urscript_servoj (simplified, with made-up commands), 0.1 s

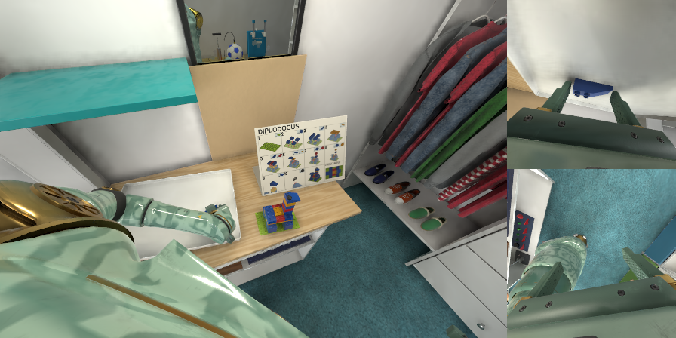R joints -15 -2 19 118 141 124 119, 246 -329 -4, 0 0 -100, 0 -100 0, 110. L joints 18 51 -68 114 39 -123 -10, 315 365 22, 34 62 -71, -88 48 0, 72. Torso joints 410. Base. Head 31 47. Camera 111 41 646, 58 35 -73, 51 -86 0
right: servoj([-0.2538, -0.0397, 0.3276, 2.0557, 2.4597, 2.1569, 2.0791])
right: rq_move(0)
left: servoj([0.3127, 0.8849, -1.1805, 1.9861, 0.6735, -2.1545, -0.1726])
left: rq_move(87)
set_torso([0.410])
set_base([0.000, 0.000, 0.0000])
set_head([0.5402, 0.8208])

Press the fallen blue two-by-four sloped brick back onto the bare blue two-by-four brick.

left: servoj([0.3020, 0.9032, -1.1457, 2.0455, 0.7180, -2.2155, -0.1618])
set_base([0.000, 0.000, -0.0002])
set_head([0.5381, 0.8211])
